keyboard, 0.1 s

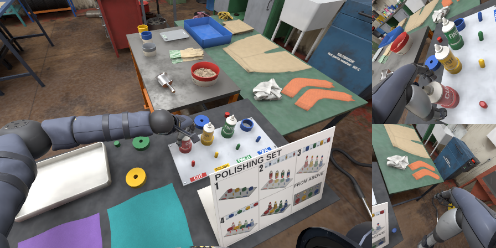R 532 241 219, 0 100 0, 53 0 85, 96, tips 15 -12 123, 21 106 124, 4 106 125, -13 107 122, -28 104 102. L -3 553 373, 0 100 0, -52 0 -85, 69, tips 15 -5 124, 24 -88 125, 6 -89 125, -10 -40 66, -21 -39 60. Base. Head -6 51. Camera 1503, 0 78 62, 100 0 0

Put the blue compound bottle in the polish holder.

L> d1 r16
